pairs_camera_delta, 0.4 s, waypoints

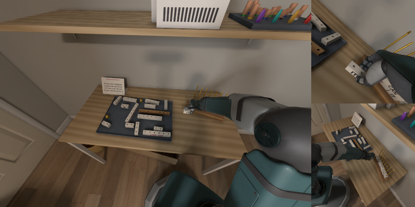R 251 53 749, -3 66 75, 14 -74 66, 20, tips 15 28 124, 23 63 125, 7 63 125. Base. Head 35 49. Camera 1437, 0 -66 -75

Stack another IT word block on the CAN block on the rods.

position x=+58 y=-105 z=-107 rotation rx=-0.1 ry=+3.7 rz=+2.0 grip=-15 thumb thumb_x=+1 thumb_y=+10 thumb_z=-2 index index_x=-1 index_y=-6 index_z=-2 middle middle_x=+0 middle_y=-4 middle_z=-2 | base forward=+0 left=+0 turn_left=+0.0
